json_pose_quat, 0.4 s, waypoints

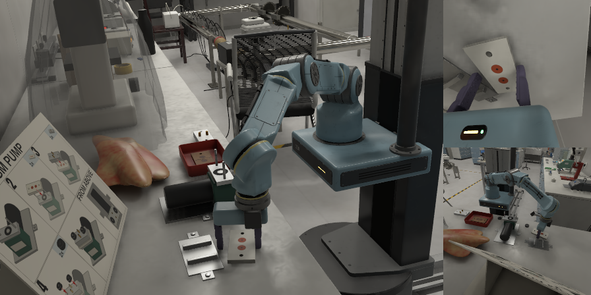R 525 531 13, -1 0 -100, -95 32 0, 65. Camera 754 1292 570, -21 -89 -40, -96 26 -8
{"arm": {"position": [0.525, 0.531, 0.013], "rotation": [0.003, 0.582, -0.813, -0.001], "gripper": 0.065}}

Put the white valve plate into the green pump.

{"arm": {"position": [0.525, 0.531, 0.014], "gripper": 0.022}}
